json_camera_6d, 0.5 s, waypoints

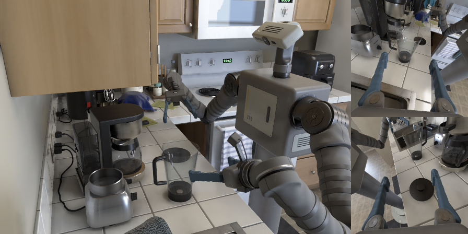R 22 1 1285, 15 73 -67, -99 14 -7, 124. L 109 152 837, -43 9 90, 87 -21 44, 124. Camera 1559, 1 -93 -37
{"right": {"position": [0.022, 0.001, 1.285], "rotation": [-0.044, -0.667, -0.743, -0.987, 0.143, -0.070], "gripper": 0.124}, "left": {"position": [0.109, 0.152, 0.837], "rotation": [-0.232, -0.973, -0.011, 0.872, -0.213, 0.440], "gripper": 0.124}}

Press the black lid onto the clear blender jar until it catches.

{"right": {"position": [-0.008, 0.097, 1.315], "rotation": [0.146, -0.512, -0.847, -0.975, 0.069, -0.210], "gripper": 0.124}, "left": {"position": [0.095, 0.171, 0.844], "rotation": [-0.218, -0.975, 0.049, 0.868, -0.171, 0.467], "gripper": 0.124}}
